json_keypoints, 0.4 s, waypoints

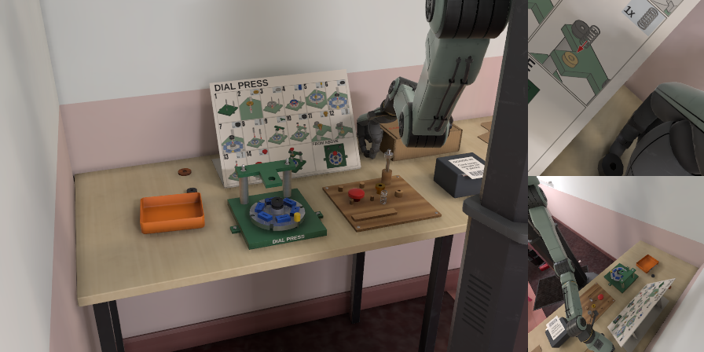R 700 -356 800, 0 0 -100, 99 -13 0, 13, tips 20 33 148, 20 79 150, 8 53 89, -13 49 80. Base. Camera -532 768 1588, 76 -45 -47, -52 -85 -1
{"arm": {"points": [700.3, -355.5, 920.5, 683.7, -353.8, 800.5, 716.7, -358.2, 800.5], "thumb": [19.7, 33.4, 148.5], "index": [20.4, 79.0, 150.2], "middle": [7.9, 52.6, 89.1], "ring": [-13.5, 48.5, 79.8]}, "base": [0.0, 0.0, 0.000]}

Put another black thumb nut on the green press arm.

{"arm": {"points": [700.2, -356.0, 926.8, 690.5, -354.3, 806.8, 710.3, -357.0, 806.8], "thumb": [20.7, 47.7, 144.4], "index": [22.3, 64.7, 146.1], "middle": [8.0, 52.7, 82.8], "ring": [-13.5, 48.6, 73.7]}, "base": [0.1, 0.0, 0.000]}
